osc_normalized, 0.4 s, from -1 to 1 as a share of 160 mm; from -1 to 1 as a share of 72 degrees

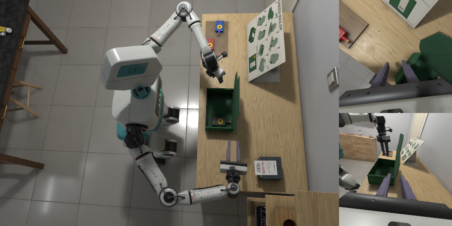R 540 -192 169, 4 94 -34, 100 -4 0, 33. L 449 214 98, 20 5 -98, 73 -67 12, 47. Base. Camera 391 -502 1606, -13 30 -94, 99 8 -11

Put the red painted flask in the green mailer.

[0.000, 0.000, 0.000, 0.000, 0.000, 0.000, 0.49, -0.173, 0.677, -0.046, -0.026, 0.058, 0.292, 0.22, 0.000, 0.000, 0.000]
